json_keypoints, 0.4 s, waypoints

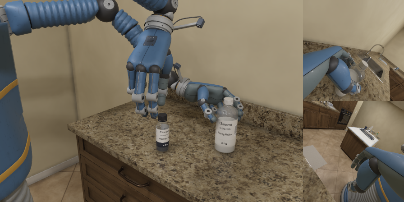R 638 -38 304, 0 0 -100, -40 -92 0, 66, tips 26 28 198, 42 120 199, 11 121 200, -18 64 106. L 921 225 144, 26 -88 -41, -96 -28 0, 87, tips 26 -17 198, 41 -130 200, 11 -130 200, -19 -68 93. Camera 629 -887 649, 0 93 -37, 100 0 -2
{"right": {"points": [638.2, -38.3, 424.4, 655.3, 1.1, 304.3, 620.5, -78.1, 304.5], "thumb": [26.2, 28.3, 198.1], "index": [42.1, 120.3, 199.2], "middle": [11.1, 121.0, 199.5], "ring": [-18.5, 64.4, 106.4]}, "left": {"points": [889.9, 330.6, 193.3, 869.3, 210.3, 144.4, 972.4, 240.7, 144.4], "thumb": [26.4, -17.1, 198.3], "index": [41.1, -130.5, 200.0], "middle": [11.4, -130.5, 199.7], "ring": [-18.5, -67.8, 92.9]}}

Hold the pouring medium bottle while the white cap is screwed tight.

{"right": {"points": [638.0, -38.5, 424.6, 655.1, 1.1, 304.5, 620.1, -78.4, 304.7], "thumb": [26.4, 28.2, 198.2], "index": [42.0, 121.3, 199.3], "middle": [11.0, 121.7, 199.5], "ring": [-18.5, 64.4, 106.5]}, "left": {"points": [889.9, 330.3, 194.1, 852.5, 205.1, 145.3, 989.1, 245.1, 145.3], "thumb": [26.4, -1.0, 197.9], "index": [41.2, -149.8, 199.9], "middle": [11.4, -148.5, 199.7], "ring": [-18.5, -65.0, 105.2]}}
